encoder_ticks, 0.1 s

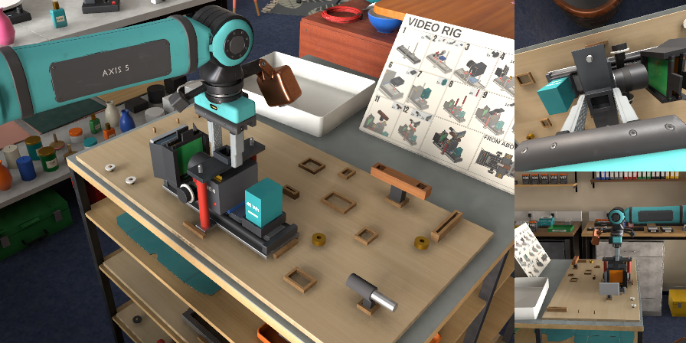R joints 24 -8 101 0 88 -7, 527 -209 153, 0 0 -100, 29 96 0, 43. Base. Camera -151 -637 665, 73 39 -57, 47 -88 -1
2324,1953,3192,2050,3045,1966,43,0,0,2048

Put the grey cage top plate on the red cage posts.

2324,1953,3199,2050,3039,1966,33,0,0,2048
